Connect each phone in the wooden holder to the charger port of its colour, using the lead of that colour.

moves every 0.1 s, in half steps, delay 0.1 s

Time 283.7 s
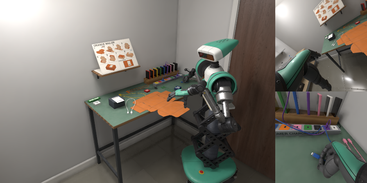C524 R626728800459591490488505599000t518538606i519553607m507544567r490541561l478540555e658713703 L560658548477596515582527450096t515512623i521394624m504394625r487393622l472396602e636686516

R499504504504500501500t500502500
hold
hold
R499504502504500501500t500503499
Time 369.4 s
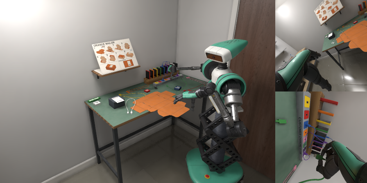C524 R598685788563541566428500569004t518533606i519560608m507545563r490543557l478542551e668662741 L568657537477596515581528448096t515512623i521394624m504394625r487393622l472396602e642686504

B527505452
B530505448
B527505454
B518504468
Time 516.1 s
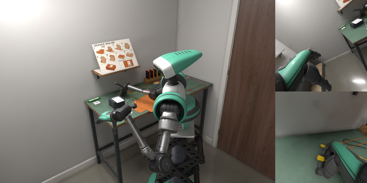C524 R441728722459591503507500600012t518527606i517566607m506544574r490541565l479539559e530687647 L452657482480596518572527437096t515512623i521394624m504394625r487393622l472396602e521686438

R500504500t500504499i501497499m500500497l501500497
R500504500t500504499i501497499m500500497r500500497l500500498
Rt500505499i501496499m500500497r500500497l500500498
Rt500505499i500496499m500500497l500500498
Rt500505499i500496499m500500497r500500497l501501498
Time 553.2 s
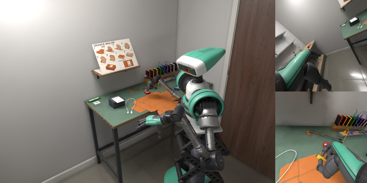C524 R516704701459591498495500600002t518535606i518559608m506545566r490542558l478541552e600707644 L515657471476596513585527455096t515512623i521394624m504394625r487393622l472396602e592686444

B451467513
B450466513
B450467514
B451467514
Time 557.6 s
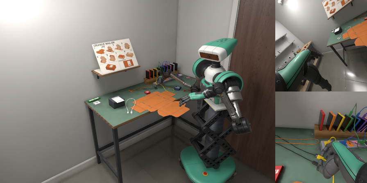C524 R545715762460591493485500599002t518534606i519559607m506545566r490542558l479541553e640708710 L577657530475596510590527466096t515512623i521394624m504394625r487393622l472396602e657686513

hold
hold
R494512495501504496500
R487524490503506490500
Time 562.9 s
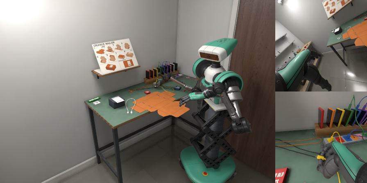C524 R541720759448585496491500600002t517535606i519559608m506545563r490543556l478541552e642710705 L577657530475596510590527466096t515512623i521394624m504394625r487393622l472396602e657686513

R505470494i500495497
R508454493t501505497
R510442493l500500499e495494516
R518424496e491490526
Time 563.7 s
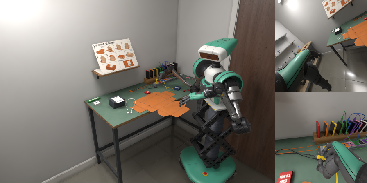C524 R547695759450587497490497599002t518535606i518559607m506545563r490543556l478541551e636705715 L577657530475596510590527466096t515512623i521394624m504394625r487393622l472396602e657686513

R508448539527484460500
R504460545532482454500i501495497
R502462547532480451500t501506498
R505464546530482450500e491428571
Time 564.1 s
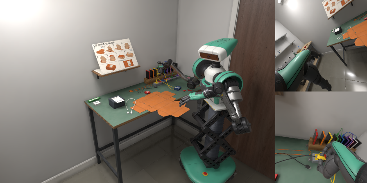C524 R549684768477597512475483595002t517535606i518559607m506545562r490543556l478541551e632693731 L577657530475596510590527466096t515512623i521394624m504394625r487393622l472396602e657686513

R508466546527484448500
R510466547525486446500
R511466546525486446500
R514466545522488444500
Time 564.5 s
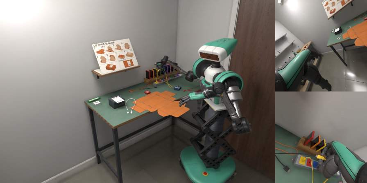C524 R552677779513595530457478587002t518535607i518559607m506545562r490543556l478541551e630678743 L577657530475596510590527466096t515512623i521394624m504394625r487393622l472396602e657686513

R516468545519490442500t501506497i501494497
R521468546517492440500
R520470547514494441500
R512476554511496448500e487422520
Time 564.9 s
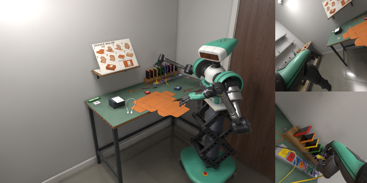C524 R558669789548576544443489581002t518535607i518559607m506545562r490543556l478541551e627662749 L577657530475596510590527466096t515512623i521394624m504394625r487393622l472396602e657686513

R500484563508496459500
R483498570505496474500t500508496i501493496e482404511
R469508577504498488500t501509495i502492496e475360504
R466512582502500497500t501511494i502490495e456344482
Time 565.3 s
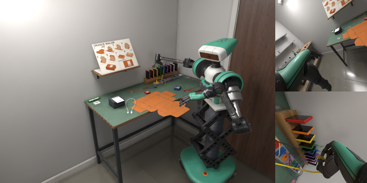C524 R557667803566558549440501580002t518535607i518559607m506545562r490543556l478541551e623639752 L577657530475596510590527466096t515512623i521394624m504394625r487393622l472396602e657686513

R460520580i502489494e429384461
R455528574t501512493e409442454
R457540558i502489494e420492460
R467548540e436516469
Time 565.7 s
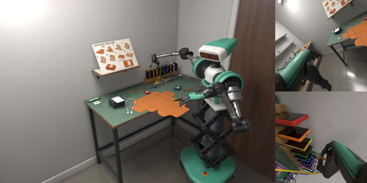C524 R550671820567556549441501581001t519535606i518559607m506545562r490543556l478541551e606624743 L577657530474596510590527466096t515512623i521394624m504394625r487393622l472396602e657686513

R481544526499498504500
R490530513
R496516505t500510495i502490495
Rt499506497i501494497
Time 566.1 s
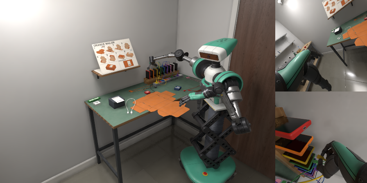C524 R546678824566557549440500580001t519535606i518559607m506545562r490543556l478541551e600627740 L577657530475596510590527466096t515512623i521394624m504394625r487393622l472396602e657686513

Rt499505498i501495498
hold
hold
Ri501495497
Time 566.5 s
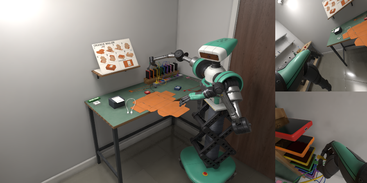C524 R546679824565557549440500580002t518535606i518559608m506545562r490543556l478541551e600627740 L577657530475596510590527466096t515512623i521394624m504394625r487393622l472396602e657686513

hold
R502502501495504496500
R503508502490508493500t501504498
R513520502487512488500i501496498e450526467
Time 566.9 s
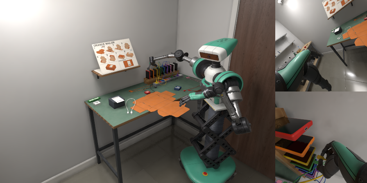C524 R546679824567557546442503581002t518535606i518559607m506545562r490543556l478541551e597629738 L577657530475596510590527466096t515512623i521394624m504394625r487393622l472396602e657686513

R508514499488512489500e442528451
R492498497495504496500t500505498i501495498e455520464
R486498495t500506497i501494497
R498506496t500504498i501496498
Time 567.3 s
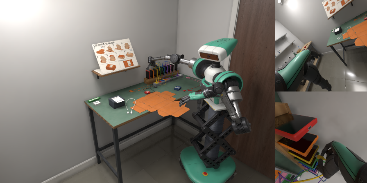C524 R547681824573556540446511584002t518535606i519559608m506545562r490543556l478541551e589634732 L577657530475596510590527466096t515512623i521394624m504394625r487393622l472396602e657686513

R503510500i500496498m500500501
hold
Rl501500501
hold
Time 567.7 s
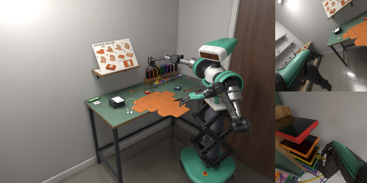C524 R547682824573556539446510584002t518535606i518559607m506545563r490543556l478541551e589634732 L577657530475596510590527466096t515512623i521394624m504394625r487393622l472396602e657686513

hold
hold
R502498501
R500494500
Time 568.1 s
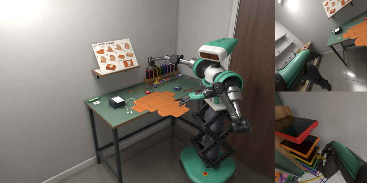C524 R547682824573556539446511584002t518535606i518559607m506546563r490543556l478541551e589634732 L577657530475596510590527466096t515512623i521394624m504394625r487393622l472396602e657686513

R500488500
R501488498
R501492498
hold
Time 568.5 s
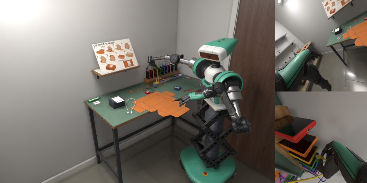C524 R547680824573556539446511584002t518535606i518559607m506546563r490543556l478541551e589632732 L577657530475596510590527466096t515512623i521394624m504394625r487393622l472396602e657686513

hold
hold
R503498502 B500500501
R512498504500502500500 B500499504
R522500507500504500500 B499498507
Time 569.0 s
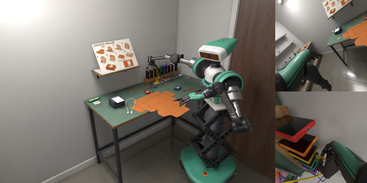C524 R547680824573556539446511584002t518535606i518559607m506546563r490543556l478541551e589631732 L578657530475596510590527466096t515512623i521394624m504394625r487393622l472396602e658686513

R532500511500506500500 B498496511
R540500517500506500500 B498495515
R548500519500508500500 B498494518
R553500520500508500500 B498494519
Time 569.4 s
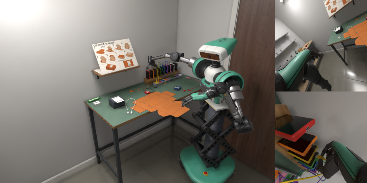C524 R547680824573556539447510584002t518535606i518559607m506546563r490543556l478541551e590627735 L582657529474596509591527470096t515512623i521394624m504394625r487393622l472396602e663686516

R554498518500508500500 B497494521
R558498519500508500500 B497493522
R558498519500510500500 B497493522
R556500519500510500500 B498493521
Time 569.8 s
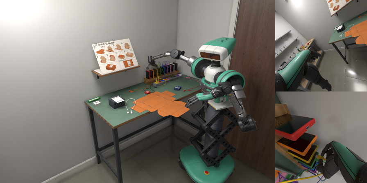C524 R548680824573557539447510584002t518535606i518559607m506546563r490543556l478541551e591622738 L589657527474596507593527475096t515512623i521394624m504394625r487393622l472396602e671686519

R550502520500508500500 B498494520
R544500515500506500500 B498495517
R536498512500506500500 B498496514
R528498509 B499497511
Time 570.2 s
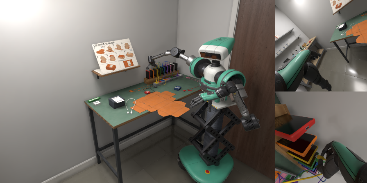C524 R548680824572557539447510584002t518535606i518559607m506546563r490543556l478541551e592619740 L595657526473596506594527480096t515512623i521394624m504394625r487393622l472396602e677686522

R518498506500504500500 B499498507
R509500502 B500499503
hold
hold
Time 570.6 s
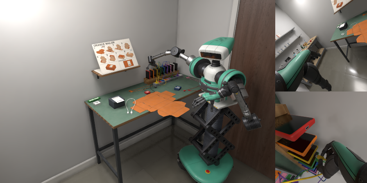C524 R548680824573557539447510584002t518535606i518559607m506546563r490543556l478541551e591618741 L596657526473596506594527482096t515512623i521394624m504394625r487393622l472396602e678686523

hold
R500498500
hold
hold
R494502498503500500500
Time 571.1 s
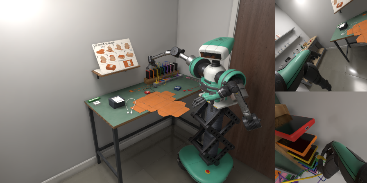C524 R547680824573557539447510584002t518535606i518559607m506546563r490543556l478541551e591618741 L596657526473596506594527481096t515512623i521394624m504394625r487393622l472396602e678686523

R491504496506498499500
R492504497504498501500
R498504499
R502506501
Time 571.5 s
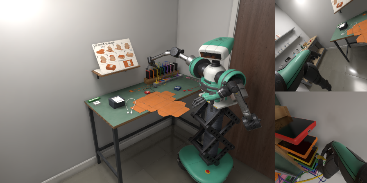C524 R546681824572556541446508584002t518535606i518559607m506546563r490543556l478541551e590619740 L596657526473596506594527481096t515512623i521394624m504394625r487393622l472396602e678686523

R502508501
R500506500
R500504500
hold
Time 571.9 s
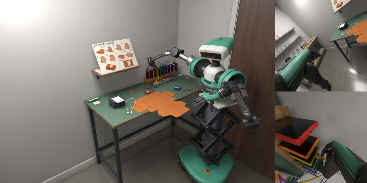C524 R546682824572556541446508584002t518535606i518559607m506546563r490543556l478541551e590619740 L596657526473596506594527481096t515512623i521394624m504394625r487393622l472396602e678686523

Rm500499500
Rt500505498i501495497
R497502500t500506498i501494497
Rt501507497i502493496
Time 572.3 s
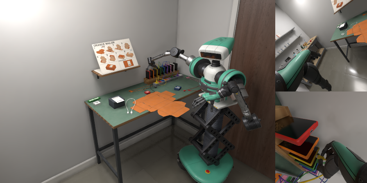C524 R546682824572556541446508584002t517535606i518559607m506545563r490543556l478541551e590619740 L597657526473596506594527481096t515512623i521394624m504394625r487393622l472396602e678686523

R502502501t501508497i501492496l500500499
Rt502509496i502491495
hold
hold
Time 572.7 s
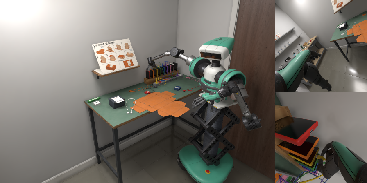C524 R546682824572556541446508584001t518535606i519559607m506545563r490543556l478541551e590619740 L597657526473596506594527481096t515512623i521394624m504394625r487393622l472396602e678686523

Rt501509496
hold
hold
hold
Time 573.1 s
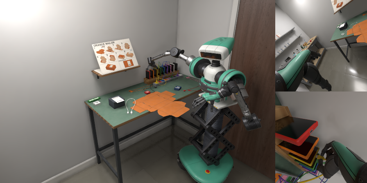C524 R546682824572556541446508584001t518535606i519559607m506545563r490543556l478541551e590619740 L596657526473596506594527481096t515512623i521394624m504394625r487393622l472396602e678686523

hold
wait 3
R500500500
R500498500
R500496500
